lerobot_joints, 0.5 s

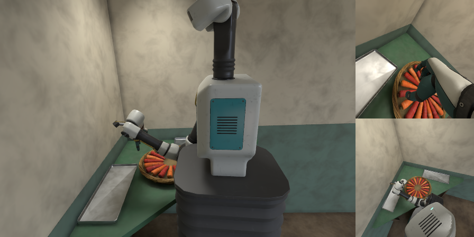R joints 16 3 107 -35 -109 61, 420 -343 207, 0 1 -100, 23 -97 -1, 43, tips 15 7 124, 15 86 125, 7 43 74, -10 41 66, -22 39 59. Torso joints 453. Base. Camera 45 610 717, 14 -93 -34, -99 -13 -5
{"j1.pos": 15.6, "j2.pos": 2.8, "j3.pos": 106.7, "j4.pos": -34.9, "j5.pos": -108.7, "j6.pos": 61.0, "grip.pos": 45, "thumb_x.pos": 14.7, "thumb_y.pos": 7.0, "thumb_z.pos": 124.0, "index_x.pos": 15.2, "index_y.pos": 86.4, "index_z.pos": 125.3, "middle_x.pos": 6.7, "middle_y.pos": 43.5, "middle_z.pos": 74.1, "ring_x.pos": -9.7, "ring_y.pos": 40.6, "ring_z.pos": 66.2, "little_x.pos": -21.5, "little_y.pos": 39.4, "little_z.pos": 59.3, "t1.pos": 453.0, "forward.pos": 0.0, "left.pos": 0.0, "turn_left.pos": 0.0}

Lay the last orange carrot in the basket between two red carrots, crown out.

{"done": true}
